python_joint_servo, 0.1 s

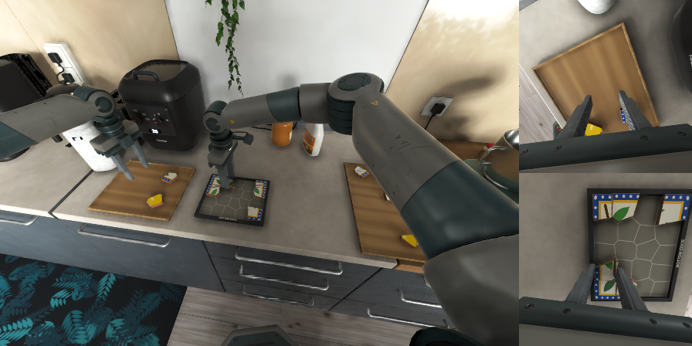R joints 93 4 -108 77 -83 73 4, 642 56 30, 0 0 -100, -92 39 0, 45. L joints 86 48 -89 82 87 -87 94, 683 372 72, 0 0 -100, 86 -51 0, 56. Torso joints 759. Base. Head -6 46. Camera 137 -6 585, 69 -7 -72, -10 -99 0
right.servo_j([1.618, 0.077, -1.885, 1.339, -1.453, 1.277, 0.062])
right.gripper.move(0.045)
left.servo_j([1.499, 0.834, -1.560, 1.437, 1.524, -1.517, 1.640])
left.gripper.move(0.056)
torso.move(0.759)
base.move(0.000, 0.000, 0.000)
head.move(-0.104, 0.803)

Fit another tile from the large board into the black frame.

right.servo_j([1.615, 0.074, -1.887, 1.333, -1.456, 1.275, 0.057])
right.gripper.move(0.035)
head.move(-0.101, 0.803)
